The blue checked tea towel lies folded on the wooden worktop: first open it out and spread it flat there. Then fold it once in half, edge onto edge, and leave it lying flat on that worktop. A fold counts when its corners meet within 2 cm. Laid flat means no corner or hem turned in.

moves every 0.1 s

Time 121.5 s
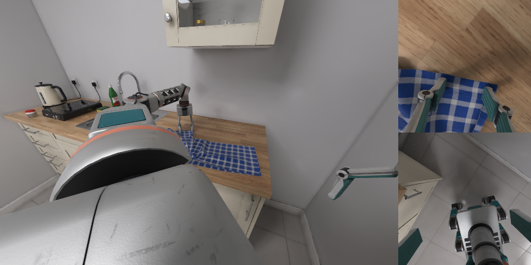C531 R581563277500600500542500409144e608506198 L477613455502600500599498513066e439547379

L510503501
L510502502500500500512
L511503502
L509503502
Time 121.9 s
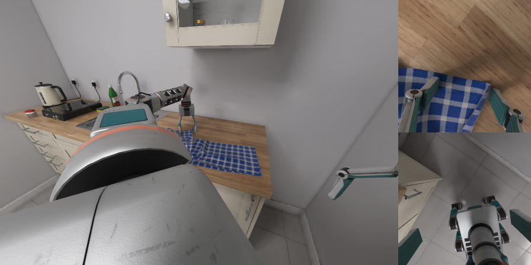C531 R581563277500600500542500409144e608506198 L480614455501600500599499513090e441547380

L507502501
L504501500
L502494500
L502486500500499499497
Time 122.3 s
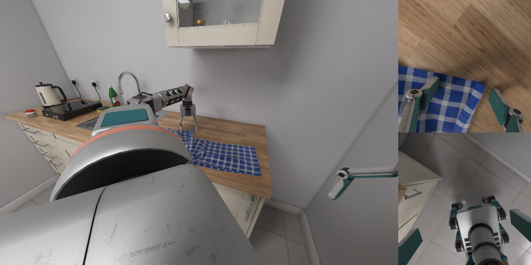C531 R581563277500600500542500409144e608506198 L482614455501600500599499513089e442547380

L502478501500497499500
L504475501500493499492
L506478502500488500500
L508483503500483501495
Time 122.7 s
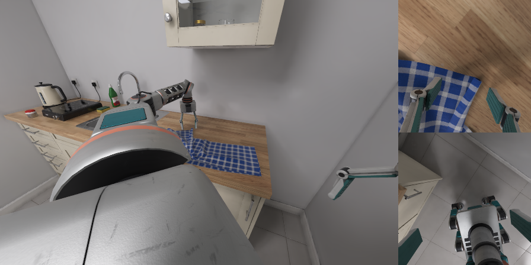C531 R581563277500600500542500409144e608506198 L483608455502600500599498517081e442546381

L510487504500479501500
L510489504500477501496
L510490504500478501500
L509491503500481501500
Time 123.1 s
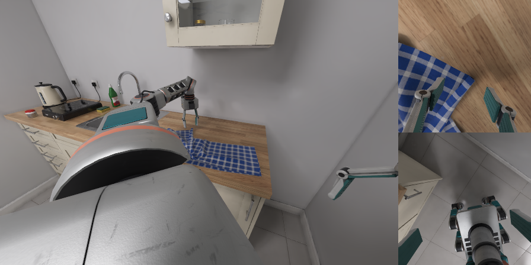C531 R581563277500600500542500409144e608506198 L486603457501600501592499540072e446545382

L506494502499487501500
hold
hold
L500500500500499500500
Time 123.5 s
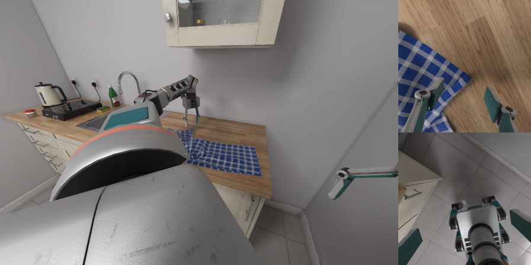C531 R581563277500600500542500409144e608506198 L487602457500600500586500550072e449545383

hold
hold
hold
L495502499500505500460
L490503498500511500460
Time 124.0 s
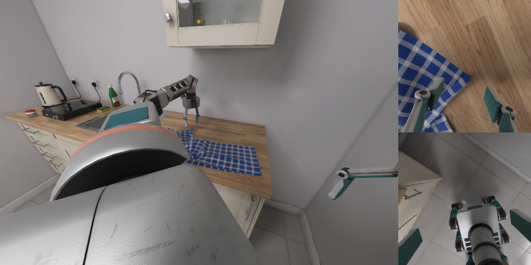C531 R581563277500600500542500409144e608506198 L487602457500600500586500550072e448545383

L485505497500517500460
L483506496500521499460
L482507495500523499471
L482508496500522499500
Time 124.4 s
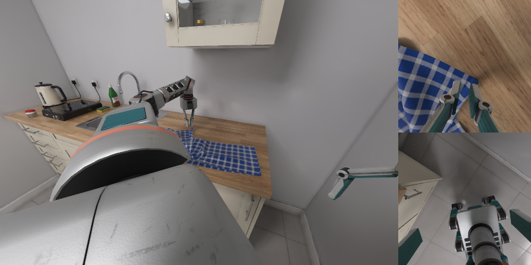C531 R581563277500600500542500409144e608506198 L482603456500600500595500532005e444546381

L486512496500518499500
L490517498500512500500
L495520499500507500500
L497520499
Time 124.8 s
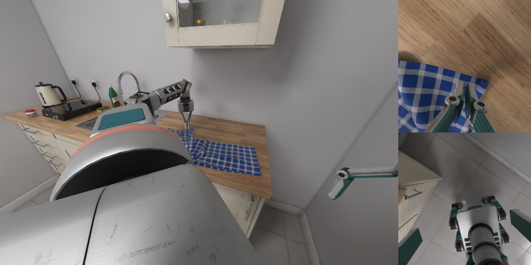C531 R581563277500600500542500409144e608506198 L479607455501600500599499517004e440546380

L498518499
L500516500500500500510
L502511500
L505507501500500500520
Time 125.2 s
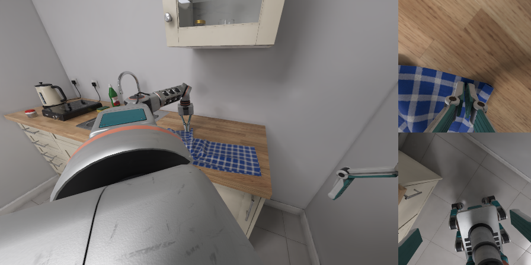C531 R581563277500600500542500409144e608506198 L479613455501600500599499515005e440546380

L507502501
L507501501500500500513
L508501502
L507502502500500500510
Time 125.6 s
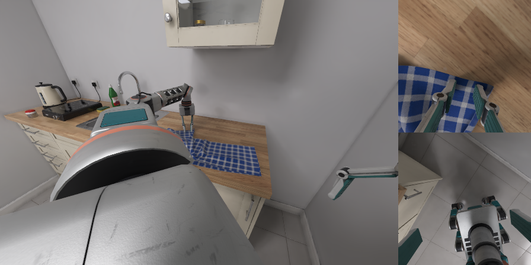C531 R581563277500600500542500409144e608506198 L480613455501600500599499515033e441547380

L508502502
L508502501500500500509
L509502501
L508502501500500500510
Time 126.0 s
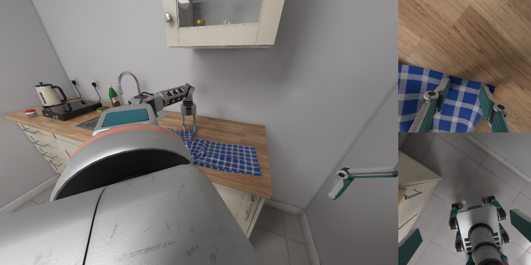C531 R581563277500600500542500409144e608506198 L483613456500600500599500515053e443547381

L508502502
L507502502
L506502501
hold
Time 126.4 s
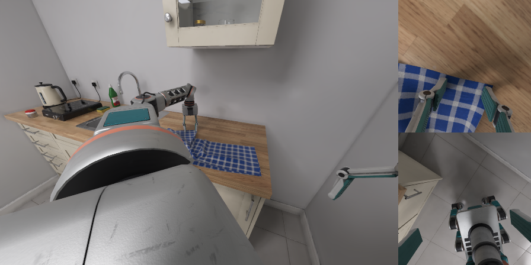C531 R581563277500600500542500409144e608506198 L485613456500600500599500515064e445547382

hold
L501501500
L501493500500500499500
L501483500500499499497
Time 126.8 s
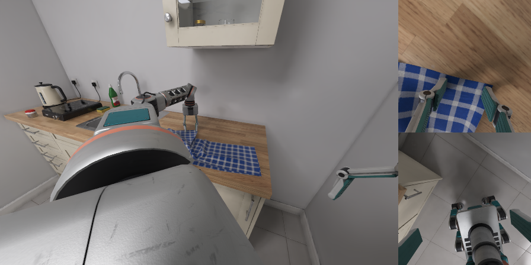C531 R581563277500600500542500409144e608506198 L486613456501600500599499515064e445547382

L503477501500495499496
L504476501500490500500
L507482502500484501500
L510488503500479501500
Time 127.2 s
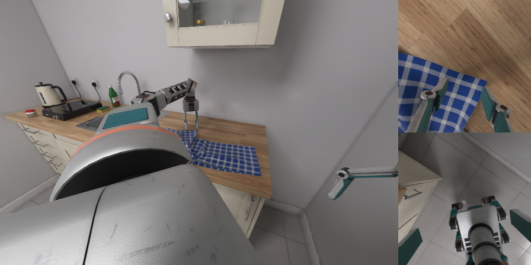C531 R581563277500600500542500409144e608506198 L487606456501600500597499526060e446546382

L511492504500476501500
L511493504500475501500
L511494503500476501497
L510495503500479500500
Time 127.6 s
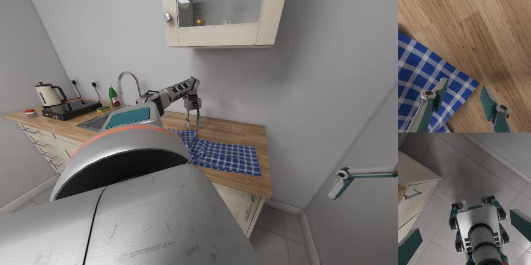C531 R581563277500600500542500409144e608506198 L490604457500600500588500547060e450546383

L507496502500485500500
hold
hold
hold
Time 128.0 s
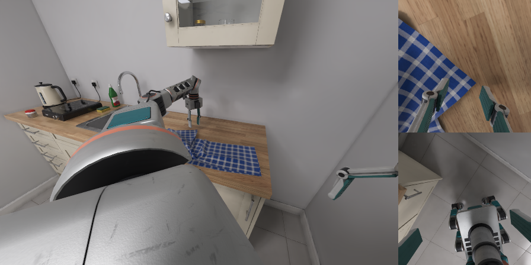C531 R581563277500600500542500409144e608506198 L492603458500600500581500558057e452546384

hold
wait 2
L502505500500494500497
L504510500500488500494
L506515500500482500500
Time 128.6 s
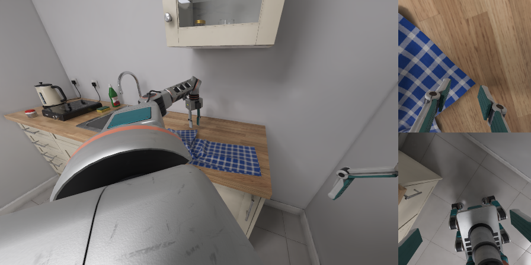C531 R581563277500600500542500409144e608506198 L492604458500600500579500562051e453546384

L506517500500480500500
L506518499500483500500
L504518499500488500500
L503518500
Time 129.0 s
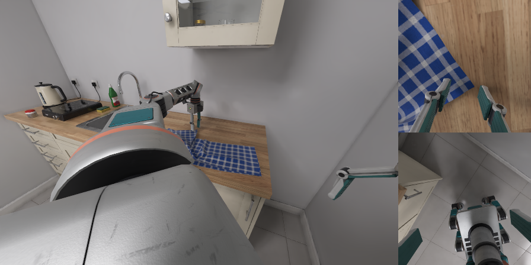C531 R581563277500600500542500409144e608506198 L494610458500600500565500576051e453547384

L501516500500497500487
L499512499
L497507497500499500474
L496503496
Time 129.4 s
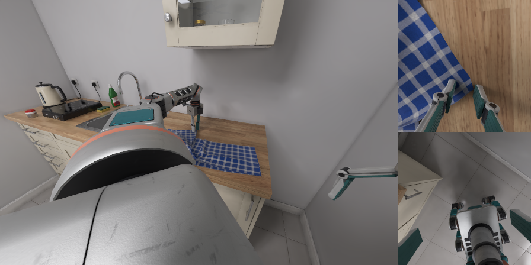C531 R581563277500600500542500409144e608506198 L494613457500600500564500577033e453548384

L497502496500500499490
L496502495500500500490
L496502495500500500490
L495501495500500500493
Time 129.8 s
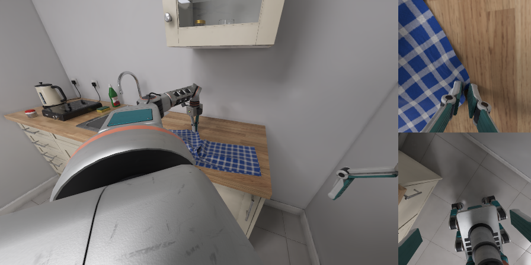C531 R581563277500600500542500409144e608506198 L493614456500600500563500577009e450548383

L496501496500500500493
L497501497
L498500498500500500495
hold
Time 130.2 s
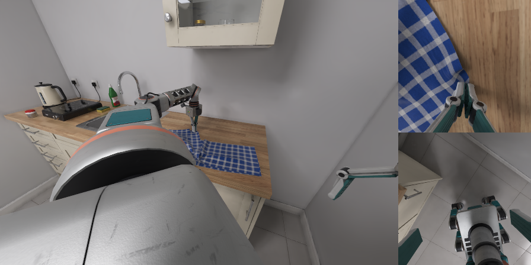C531 R581563277500600500542500409144e608506198 L492614455500600500564500577002e448548383

hold
L498494498
L496488495
L495482493
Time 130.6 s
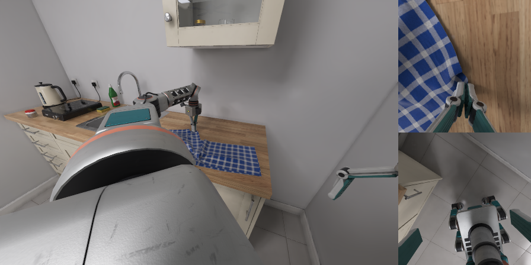C531 R581563277500600500542500409144e608506198 L491612454500600500563500577002e447547382

L495482493
L496486495
hold
hold
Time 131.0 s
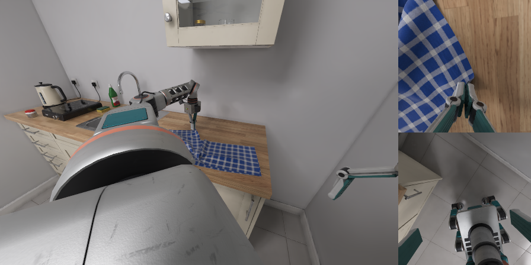C531 R581563277500600500542500409144e608506198 L490608453500600500563500577002e444546381

hold
hold
L495493497502502500500
L490484493504503499500
L483472488508505499500
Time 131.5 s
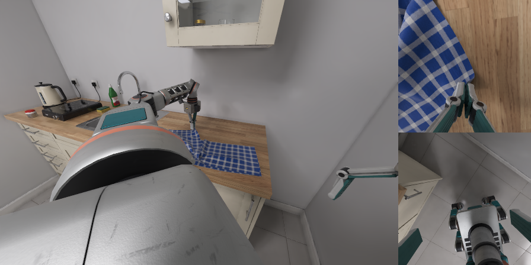C531 R581563277500600500542500409144e608506197 L489606452500600502565499576002e442546380

L477464484511507499500e453497480
L476462482515508500500e449499476
L477463482518508501500e449502472
L478465482521507501500e448503468
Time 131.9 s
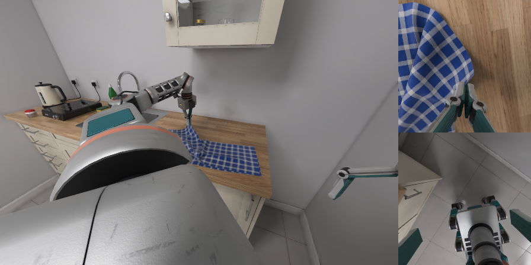C531 R581562277500600500542500409144e608506198 L482595447501599517570488570002e427545373

L477467482522506501500e452504467
L473467480518507503500
L468467477512508505500
L462469473506509506500
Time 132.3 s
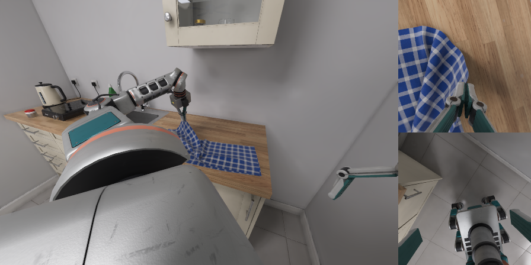C531 R581562277500600500542500409144e608506198 L476585442501594535575476562002e413545363

L455473470500510507500e468491469
L450483467495511507500e469490467
L447494466491511507500e471491467
L449508467487511506500
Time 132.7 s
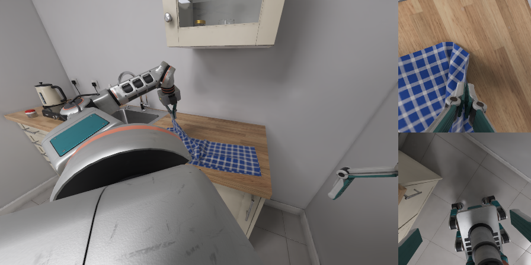C531 R581563277500600500542500409144e608506198 L460578431498594535583482553002e403543353

L452519470484511505500
L457527473481511503500
L461532476479510502500
L464537477480510500500
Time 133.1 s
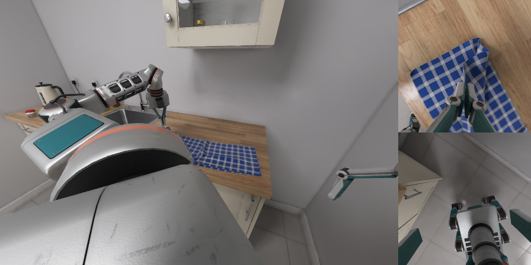C531 R581563277500600500542500409144e609506198 L446585422497598518589495544002e398540346

L467540479483509499500e492503488
L472536482487508498500e492508488
L478530486491506498500
L487519491
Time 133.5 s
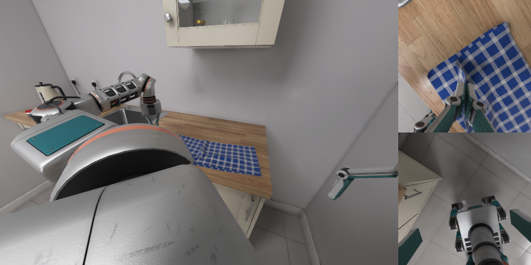C531 R581563277500600500542500409144e609506198 L438595417499600503593500538002e396541342

L493510495497502499500
hold
hold
hold
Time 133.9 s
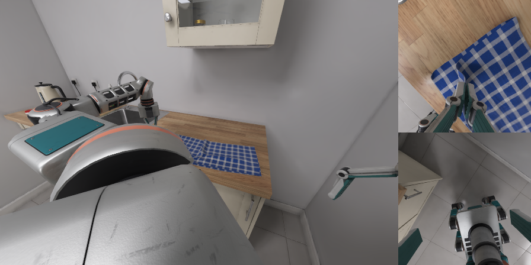C531 R581562277500600500542500409144e608506198 L435599415501600500594500535002e395542341

hold
L496506498
L491511495
L486518492
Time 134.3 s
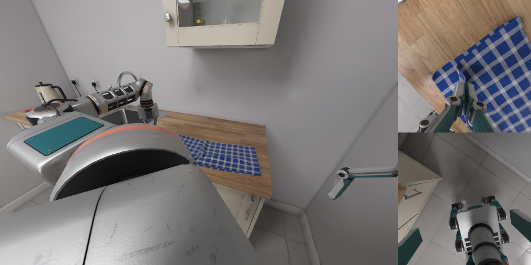C531 R581563277500600500542500409144e608506198 L433601414500600499594500535002e394542340

L483521490
L481523488500500501500
L480523488
L481522489
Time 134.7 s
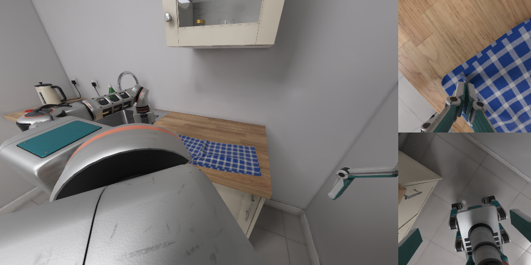C531 R581563277500600500542500409144e608506198 L428607411500600500594500535002e392545336

L483519491501501501530e493511486
L487513493
L491508495
L492504496500500500500
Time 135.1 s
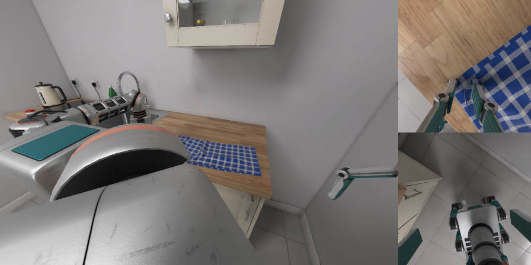C531 R581563277500600500542500409144e608506198 L424612409499600500594500535030e390548331

L491503496
L484502494
L478501492
L473501491
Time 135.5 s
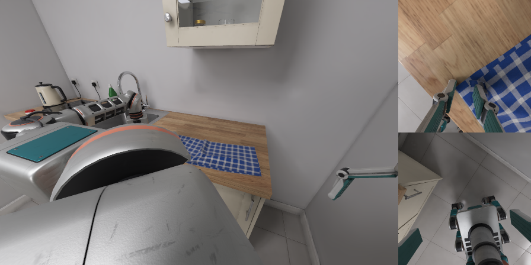C531 R581563277500600500542500409144e608506198 L419612406500600500594500535032e389547329

L473500490
L475499491e494499483
L479495492
L486486494
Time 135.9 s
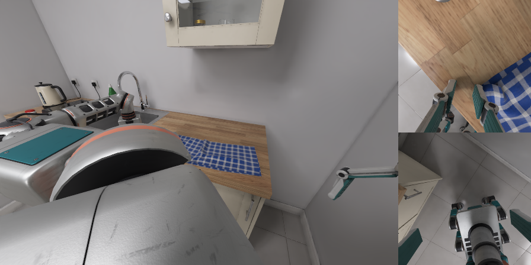C531 R581563277500600500542500409144e608506198 L412612404500600500594500535032e387546324

L493478497500500500505
L500475500
L505476502500500500514
L509476503
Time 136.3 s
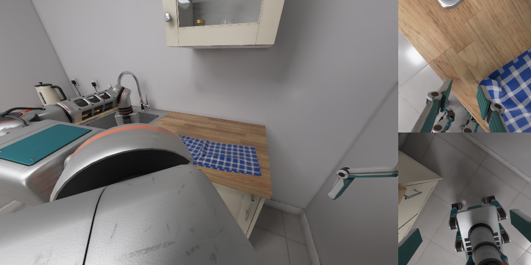C531 R581562277500600500542500409144e608506198 L411604403500600500594500535046e386542322

L512474504500500500504e504489510
L512475504
L510479504
L506487502
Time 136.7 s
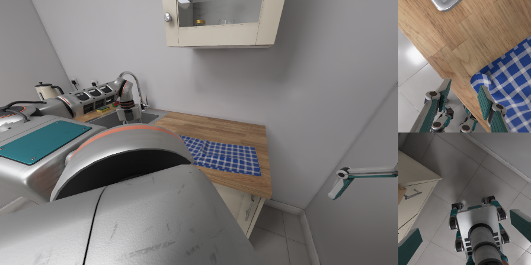C531 R581563277500600500542500409144e608506198 L414598405500600501594500535050e387539325

hold
hold
hold
hold
L503503503500493500479
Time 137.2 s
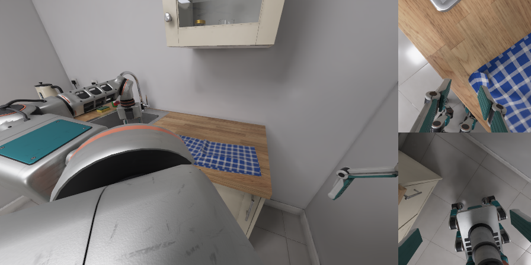C531 R581563277500600500542500409144e608506198 L415596405500600500594500535050e388538325

L506506505500486500500
L510509507499479500500
L511510508499476500500
L512511508500474500500
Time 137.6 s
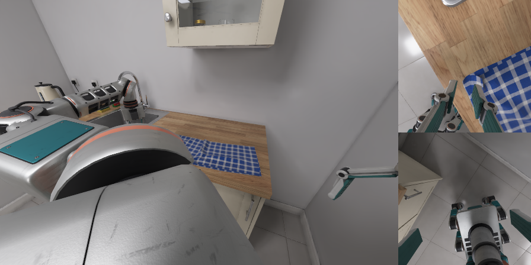C531 R581563277500600500542500409144e608506198 L418598407500600500584500554029e388540328

L512511508500473500500e504516511
L512511508500473500500e505518513
L512511508500473500500
L513511509500473500500
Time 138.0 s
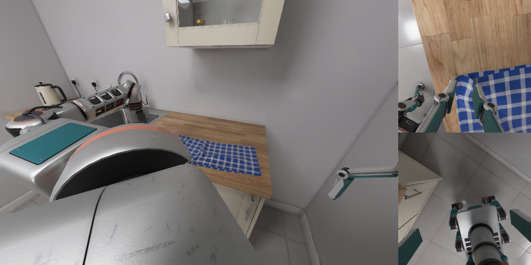C531 R581563277500600500542500409144e608506198 L422602409500600500566500575029e390545332

L513512508500473500500
L512512508500473500500
L511514508500475500500
L508517506500482500500
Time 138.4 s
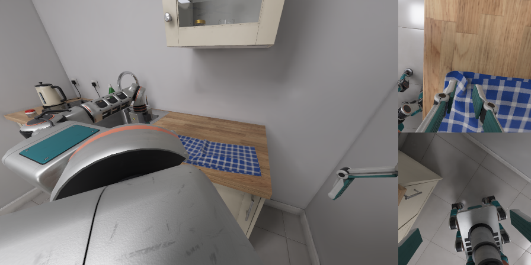C531 R581563277500600500542500409144e608506198 L425605412500600499545501589029e391549335

L505520503e503516504
L502521501e501515500
L501520500500499500507e501513500
L499514499e500510498
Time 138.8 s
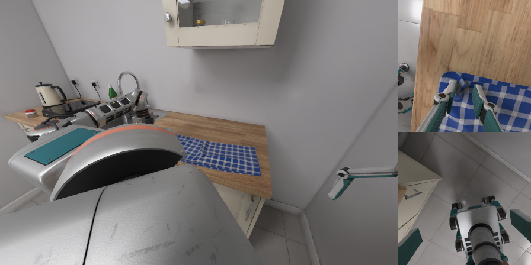C531 R581563277500600500542500409144e608506198 L426612413500600499537501593029e392554336

L499508497500500500514e499506497
L498503496
L498502495500500500507
L498502494
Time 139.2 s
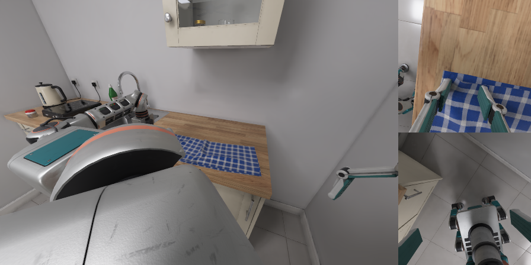C531 R581563277500600500542500409144e608506198 L426613412500600500536500593050e392555335

L498502494500500500507
L497502494
L497502495
L498502496
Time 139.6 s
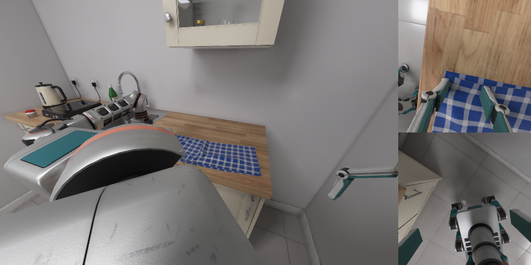C531 R581563277500600500542500409144e608506198 L425613410500600500536500593057e391555333

hold
hold
L499501499
L499494499
L500485500
